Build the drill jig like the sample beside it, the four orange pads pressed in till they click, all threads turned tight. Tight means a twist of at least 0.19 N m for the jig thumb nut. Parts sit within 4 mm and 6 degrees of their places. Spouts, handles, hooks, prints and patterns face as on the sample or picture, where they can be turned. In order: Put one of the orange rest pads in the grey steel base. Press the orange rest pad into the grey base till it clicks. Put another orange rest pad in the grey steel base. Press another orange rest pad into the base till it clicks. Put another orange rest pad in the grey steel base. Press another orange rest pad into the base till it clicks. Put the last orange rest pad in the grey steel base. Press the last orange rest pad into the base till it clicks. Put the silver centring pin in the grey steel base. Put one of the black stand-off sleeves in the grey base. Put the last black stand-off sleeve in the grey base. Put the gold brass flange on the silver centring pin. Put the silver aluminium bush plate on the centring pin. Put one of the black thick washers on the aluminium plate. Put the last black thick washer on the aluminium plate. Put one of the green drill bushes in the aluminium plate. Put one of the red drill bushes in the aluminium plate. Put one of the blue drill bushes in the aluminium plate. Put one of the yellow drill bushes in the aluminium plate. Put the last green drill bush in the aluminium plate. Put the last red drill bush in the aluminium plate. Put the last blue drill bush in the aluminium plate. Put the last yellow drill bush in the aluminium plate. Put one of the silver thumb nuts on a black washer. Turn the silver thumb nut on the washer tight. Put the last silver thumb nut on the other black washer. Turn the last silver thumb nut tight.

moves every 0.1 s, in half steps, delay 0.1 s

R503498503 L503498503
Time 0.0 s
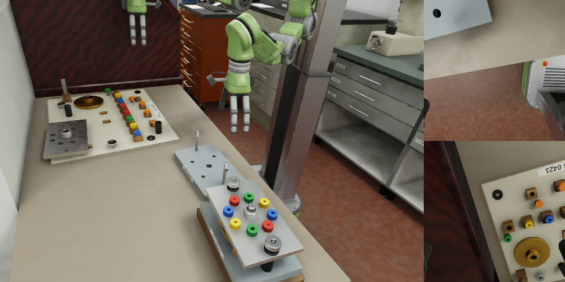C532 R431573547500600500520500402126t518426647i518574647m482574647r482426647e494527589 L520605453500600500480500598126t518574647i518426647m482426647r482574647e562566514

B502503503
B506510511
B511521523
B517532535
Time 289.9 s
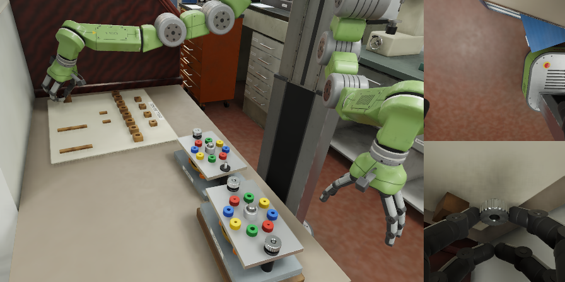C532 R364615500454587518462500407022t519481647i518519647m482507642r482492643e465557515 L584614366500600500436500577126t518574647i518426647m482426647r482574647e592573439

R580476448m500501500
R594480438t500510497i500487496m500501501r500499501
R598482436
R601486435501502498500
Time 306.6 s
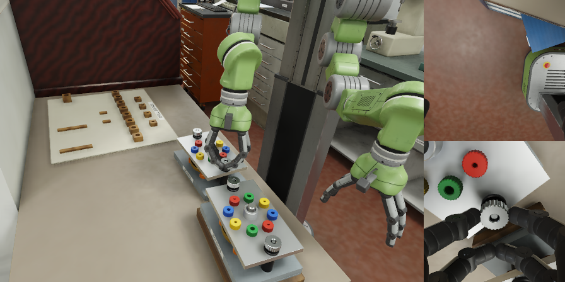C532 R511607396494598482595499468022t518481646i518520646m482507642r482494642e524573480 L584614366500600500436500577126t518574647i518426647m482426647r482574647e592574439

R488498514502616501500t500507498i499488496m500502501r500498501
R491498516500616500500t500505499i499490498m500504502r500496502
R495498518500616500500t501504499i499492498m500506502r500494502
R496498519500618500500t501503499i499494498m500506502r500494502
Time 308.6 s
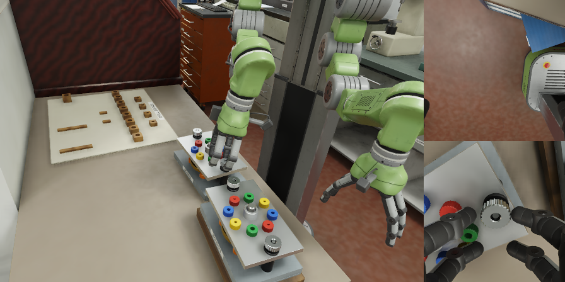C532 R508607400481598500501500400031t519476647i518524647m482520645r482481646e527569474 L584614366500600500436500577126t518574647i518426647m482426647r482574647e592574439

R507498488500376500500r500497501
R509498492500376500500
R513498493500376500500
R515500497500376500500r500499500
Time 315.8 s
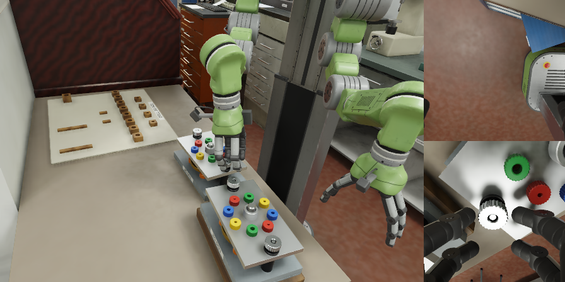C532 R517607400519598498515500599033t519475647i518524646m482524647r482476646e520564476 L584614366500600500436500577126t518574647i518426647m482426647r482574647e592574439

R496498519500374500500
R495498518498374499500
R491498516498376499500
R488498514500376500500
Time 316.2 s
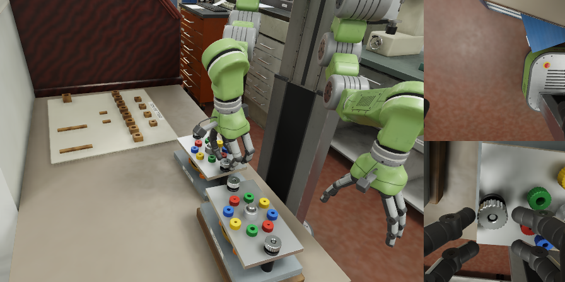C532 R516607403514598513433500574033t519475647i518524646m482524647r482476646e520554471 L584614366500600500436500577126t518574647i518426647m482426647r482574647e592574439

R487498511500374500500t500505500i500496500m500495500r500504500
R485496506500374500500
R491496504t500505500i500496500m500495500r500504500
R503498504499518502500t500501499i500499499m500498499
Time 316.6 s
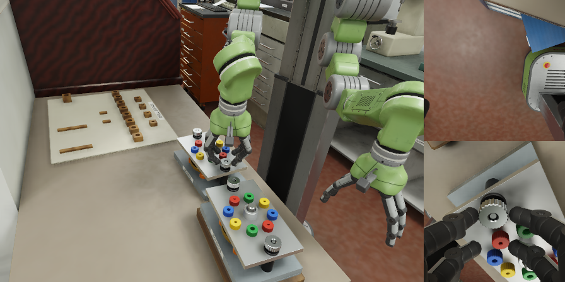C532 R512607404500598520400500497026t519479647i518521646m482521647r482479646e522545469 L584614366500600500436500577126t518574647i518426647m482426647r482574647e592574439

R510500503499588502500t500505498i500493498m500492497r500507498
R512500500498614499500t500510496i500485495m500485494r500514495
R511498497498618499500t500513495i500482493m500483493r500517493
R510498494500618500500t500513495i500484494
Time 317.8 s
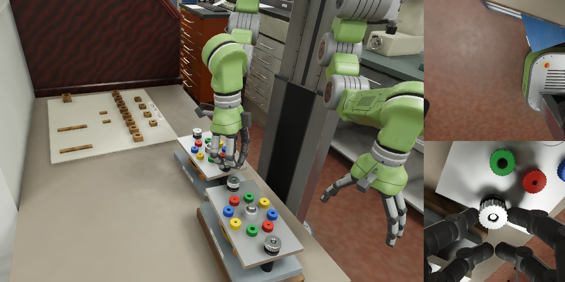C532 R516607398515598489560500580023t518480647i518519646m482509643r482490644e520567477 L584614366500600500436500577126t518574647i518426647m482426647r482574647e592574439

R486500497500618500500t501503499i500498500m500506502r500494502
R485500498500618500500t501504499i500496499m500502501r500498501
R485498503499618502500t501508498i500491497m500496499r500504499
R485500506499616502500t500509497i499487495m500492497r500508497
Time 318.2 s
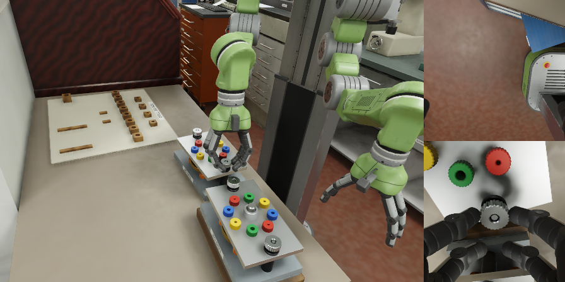C532 R513607396502598481600500509024t519480647i518521647m482514645r482485645e522572479 L584614366500600500436500577126t518574647i518426647m482426647r482574647e592574439

R486500508500616500500t500508497r500507497
R488498509500618500500t500507498i499489497m500497499r500503499
R489498512500618500500t500505499i499491498m500502501r500498501
R489498515500616500500t500504499i499493498m500505502r500495502
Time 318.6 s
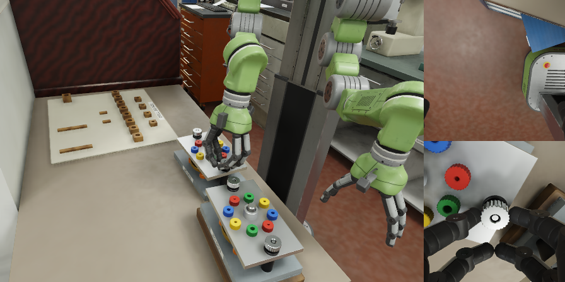C532 R510607397487598486574500432023t519481646i518520646m482508643r482491643e525573479 L584614366500600500436500577126t518574647i518426647m482426647r482574647e592574439

R493500517500616500500t500503499i499494499m500506502r500494502
R496500516500616500500t500502500i499495499m500505502r500495502
R499500518500618500500i499495499m500504501r500496501
R501498519500616500500t500502500m500503501
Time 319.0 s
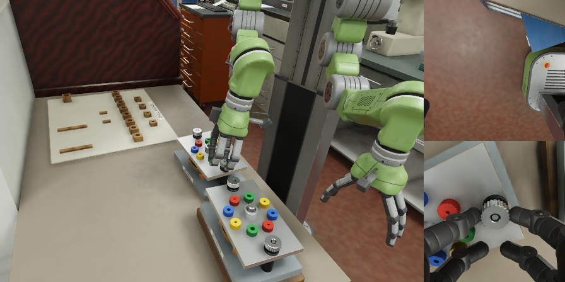C532 R508607400481598500500500400024t519481647i518521647m482513645r482486645e526569475 L584614366500600500436500577126t518574647i518426647m482426647r482574647e592574439

R501498514501592503500t500502499i499496499
R500500509502548501500i499496499r500498501
R499500506500514500500t500502499i499497499
Rt500504499i499495499m500499500r500501500
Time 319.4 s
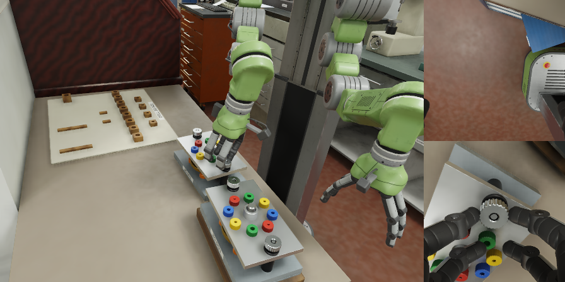C532 R509607402484598510449501414024t519480647i518521647m482516646r482483646e526565471 L584614366500600500436500577126t518574647i518426647m482426647r482574647e592574439

R500498504t500505498i499492498m500497499r500504498
R502498505500520500500t500503499i500496499m500498499r500502499
R504498509500556500500t500499500i500499500m500501500r500499500
R502498508500538500500t500498500i500501500m500503501r500496501
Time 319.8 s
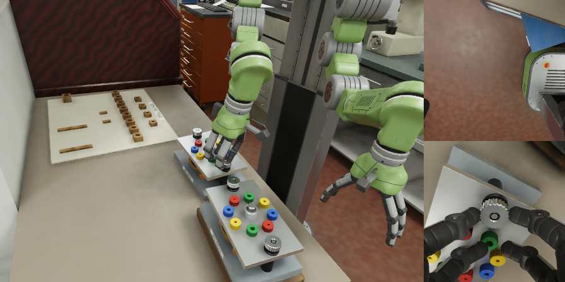C532 R509607403485598512441500419024t519480647i518521647m482514645r482485645e526565470 L584614366500600500436500577126t518574647i518426647m482426647r482574647e592574439

R497498501500466500500t500498500i500502500m500504501r500496501
R495498493500402500500t500498500i500503500m500504501r500496501
R496498491498378499500t500497500i500504500m500504500r500496501
R499498490498376499500m500506500r500495500
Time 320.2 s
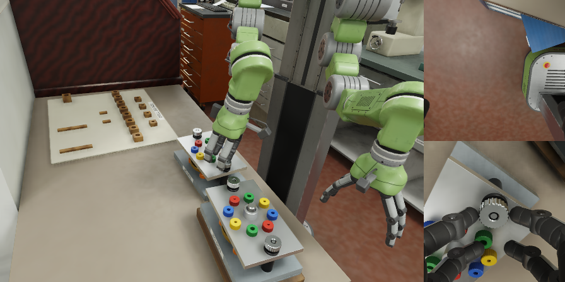C532 R508608402482598507468501405029t519478647i518523647m482518646r482481646e526566471 L584614366500600500436500577126t518574647i518426647m482426647r482574647e592574439

R501498489500376500500i500501500m500505500r500495500
R504498489499374502500m500504501
R507498488500376500500
R510500490500376500500m500502501
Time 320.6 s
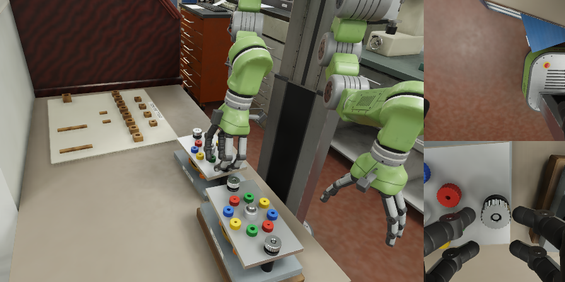C532 R509608398484598490553500415033t519475647i518525647m482523646r482476646e526571476 L584614366500600500436500577126t518574647i518426647m482426647r482574647e592574439

R513498493500376500500m500501500
R514498499500374500500
R515498502500376500500
R516498504498376499500
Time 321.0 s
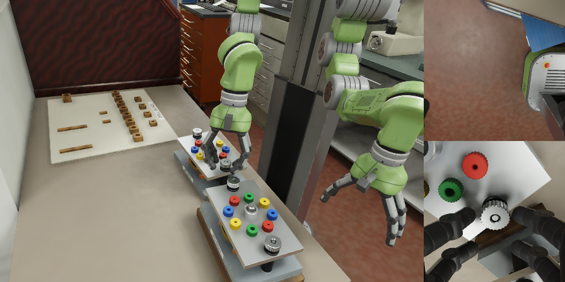C532 R512607396497598482599500488033t519475647i518525647m482524647r482476646e524573479 L584614366500600500436500577126t518574647i518426647m482426647r482574647e592574439

R515498506498376499500
R513498510500376500500
R512498511500376500500
R510498515500376500500
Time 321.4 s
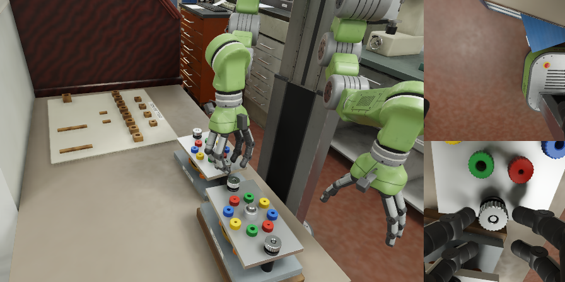C532 R515607397513598486573500569033t519475647i518525647m482524647r482476646e521570479 L584614366500600500436500577126t518574647i518426647m482426647r482574647e592574439

R508498518500374500500
R504498518500374500500
R499498518500374500500
R496498519500376500500
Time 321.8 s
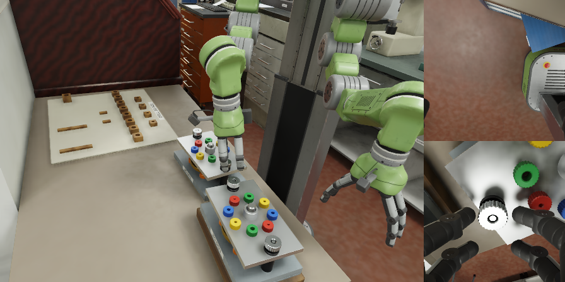C532 R516608401519598502493500600033t519475647i518525647m482524647r482476646e519562475 L584614366500600500436500577126t518574647i518426647m482426647r482574647e592574439

R495496518500376500500
R491498516500376500500
R488498514500374500500
R487498511498374499500t500506500i500495500m500495500r500504500
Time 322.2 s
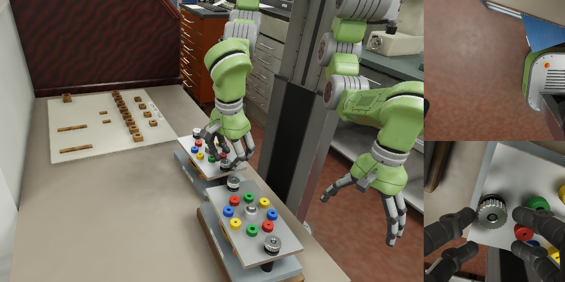C532 R515608403512598515425499566033t519475647i518525647m482524647r482476646e520551470 L584614366500600500436500577126t518574647i518426647m482426647r482574647e592574439

R485496506498376499500
R493498505500428500500i500495500r500504500
R503498504500522500500t500502499i500498499m500499499r500501499
R511500501500594500500t500506497i500493497m500493497r500506498
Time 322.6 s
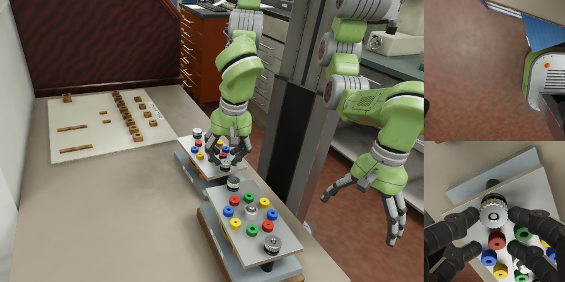C532 R512607404499598519400500497025t519480647i518521647m482520647r482479646e523545469 L584614366500600500436500577126t518574647i518426647m482426647r482574647e592574439

R512500500500622500500t500510496i500486495m500487495r500512496
R512498495500624500500t500513495i500483493m500484494r500516494
R511498492500624500500t500514495i500483493m500487495r500513495
R508498491500624500500t500515495i500482494r500509497
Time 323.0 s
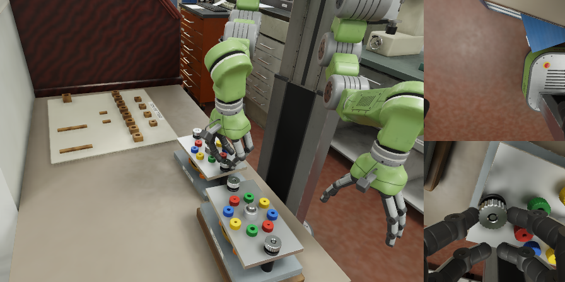C532 R516608403514598513431500572022t519480646i518519646m482507641r482492642e520551470 L584614366500600500436500577126t518574647i518426647m482426647r482574647e592574439

R506498490499624502500t500513496i500484495m500497500r500503500
R501498489499624502500t500512496i500486495m500499500r500501500
R497498489500624500500t500510497i500488496m500501501r500499501
R494498490500624500500t500508498i500491498m500504502r500496502
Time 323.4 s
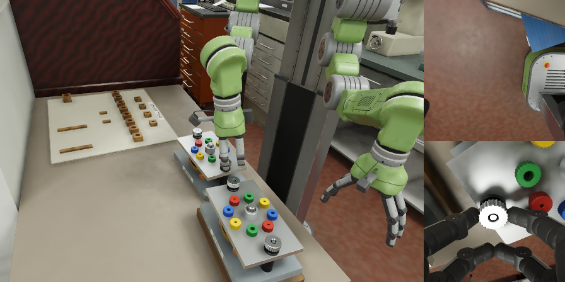C532 R517608400518598498512500599022t518480647i518519646m482506642r482493642e520562475 L584614366500600500436500577126t518574647i518426647m482426647r482574647e592574439

R492498491500626500500t500506498i500494498m500506502r500494502
R488498493500624500500t500505499i500496499m500507503r500493503
R487498495500624500500t500504499i500497499m500507502r500493502
R485500498499624502500r500494502
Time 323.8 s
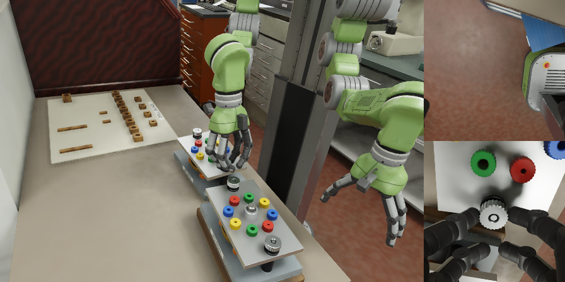C532 R515607397511598484584499554023t518480647i518520647m482512644r482487645e521570478 L584614366500600500436500577126t518574647i518426647m482426647r482574647e592574439

R485500503499624502500t500503499i500497499m500504501
R485500506500624500500t501502499i499497499m500503501r500497501
R484498507500624500500i499496499r500499500
R487500511500624500500t501503499i499494499m500499500r500501500
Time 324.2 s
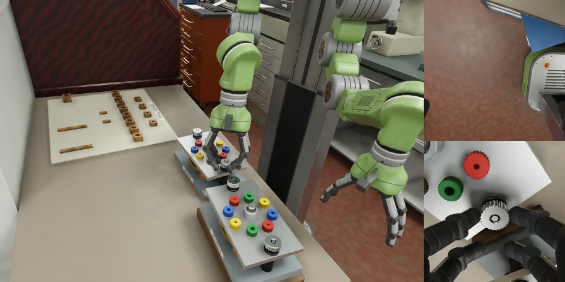C532 R511608396495598482595500470024t518481647i518521647m482517646r482482646e524573480 L584614366500600500436500577126t518574647i518426647m482426647r482574647e592574439

R489498512500624500500t500505498i499491497m500496498r500504498
R489498515500624500500t500506498i499489497m500494498r500506498
R491498516502624501500i499490497
R495498513501598503500i499490497
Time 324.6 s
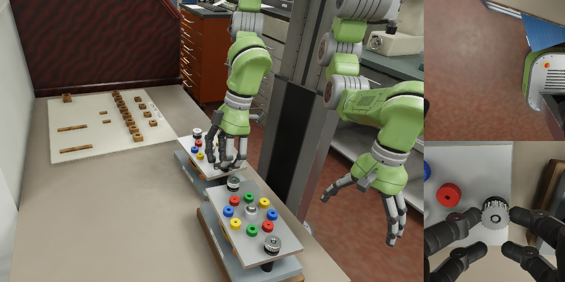C532 R509608399483598493538500407023t519482646i518521647m482513644r482486645e526572477 L584614366500600500436500577126t518574647i518426647m482426647r482574647e592574439

R497498510499552502500i499490497m500499500r500501500
R499498506t500505499i499492498m500501501r500499501
Rt500504499i499493499m500502501r500498501
Rt500503499i499494499m500503501r500497501
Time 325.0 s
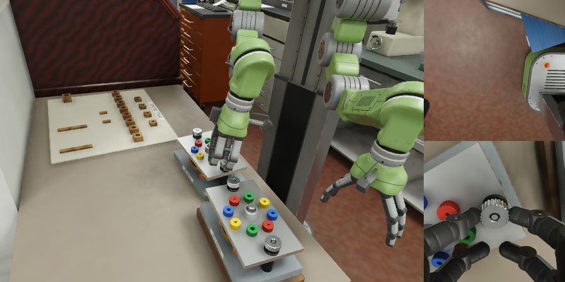C532 R508608400481598499505500400023t518481647i518520646m482512644r482487645e527569474 L584614366500600500436500577126t518574647i518426647m482426647r482574647e592574439

R499498506500516500500t500511496i499483494m500492497r500508497
R500500509500544500500t500522489i499467483m500476487r500524487
R500500512500564500500t501532482i499454470m500463475r500537475
R502498513500572500500t501532481i499454469m500470478r500530478
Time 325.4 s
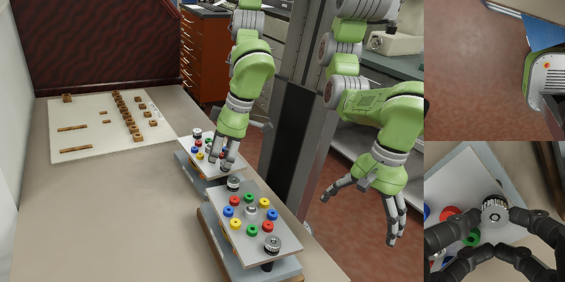C532 R508608401481598503485500401021t518482646i518519646m482505641r482494641e527569474 L584614366500600500436500577126t518574647i518426647m482426647r482574647e592574439

R501496510500558500500t501533481i499453469m500471479r500530479
R501496507500532500500i499453470m500471480r500530480
Ri499453470
Ri499454470
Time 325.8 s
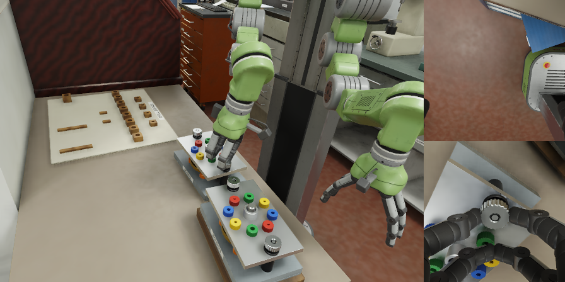C532 R509608402483598509454500411020t518483646i518519646m482504641r482495641e526566471 L584614366500600500436500577126t518574647i518426647m482426647r482574647e592574439

Ri499454471
R500496504500512500500i499454471
R501496507500536500500i499453470
R502496508498540499500i499453470
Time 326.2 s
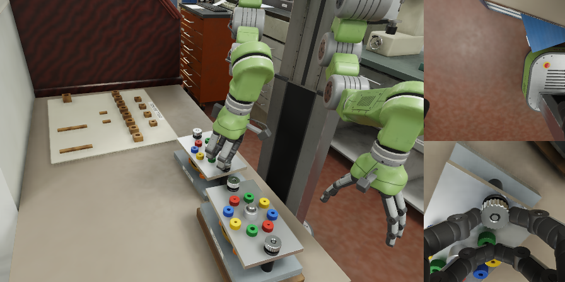C532 R509608402483598510450500413020t518483646i518519646m482504641r482495641e526566471 L584614366500600500436500577126t518574647i518426647m482426647r482574647e592574439

R502496505498526499500i499453470
Rt501533481i499454470
Ri498454470
Ri498454470
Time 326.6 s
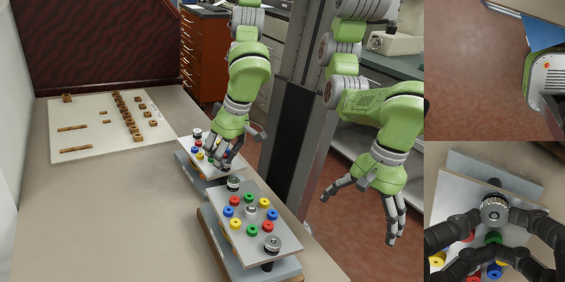C532 R509608403485598512437500422020t517483646i518518646m482504641r482495641e525565470 L584614366500600500436500577126t518574647i518426647m482426647r482574647e592574439

Rt501518492i499474488m500484491r500516491
Rt501500500i500499500m500499500r500501500
R501494503t500499500i500501500m500501500r500499500
R503494504t500499500i500501500m500501500r500499500
Rt500499499i500502499m500501499r500499499
R503496504500500500500i500502500m500502500r500498500
